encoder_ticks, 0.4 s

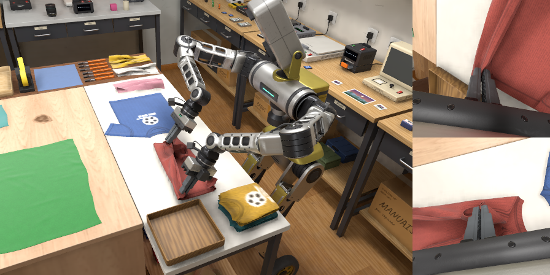R joints 106 31 -111 118 -124 72 -85, 488 -88 942, 62 1 -78, 1 -100 0, 3. L joints 109 34 -125 109 -120 55 -3, 525 144 889, 55 -1 -83, -83 2 -55, 4. Torso joints 368. Base. Camera 905 961 1767, -39 -71 -58, -89 45 5
3255,2405,787,3390,641,2867,1081,3,3287,2439,624,3289,677,2671,2018,4,368,0,0,2048

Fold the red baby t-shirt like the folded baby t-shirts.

3268,2396,816,3273,771,2833,933,0,3292,2437,629,3275,709,2668,1991,6,368,0,0,2048
